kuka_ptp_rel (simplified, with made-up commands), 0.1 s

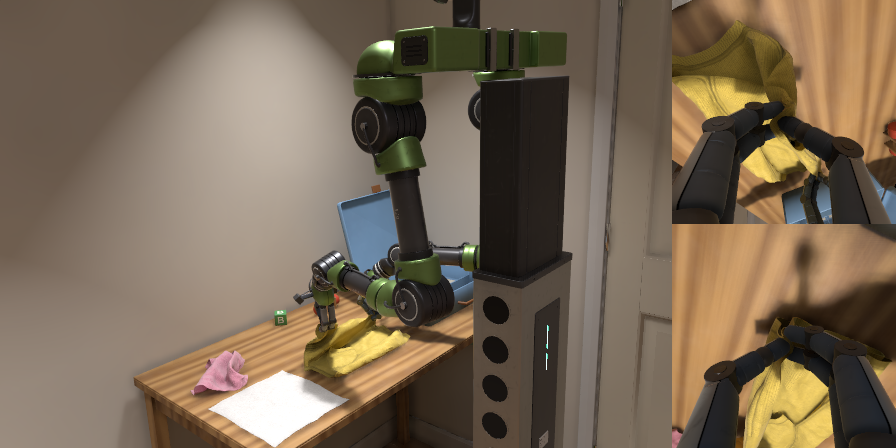R joints -15 -16 103 11 -38 158, 447 -116 53, 19 0 -98, -86 -48 -16, 0, tips 0 -3 140, 12 9 144, -12 7 144. L joints -10 -20 114 19 -45 160, 424 117 104, 15 -14 -98, 90 -40 20, 0, tips 0 3 140, 12 -8 144, -12 -7 144. Torso joints 745. Base. Camera -714 1196 782, 68 -69 -24, -72 -69 -5

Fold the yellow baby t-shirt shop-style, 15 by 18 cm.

R: PTP_REL {A1 -0.06, A2 -0.72, A3 0.06, A4 0.47, A5 1.25, A6 -0.81}
L: PTP_REL {A1 0.23, A2 -1.65, A3 0.01, A4 2.15, A5 1.90, A6 -1.75}
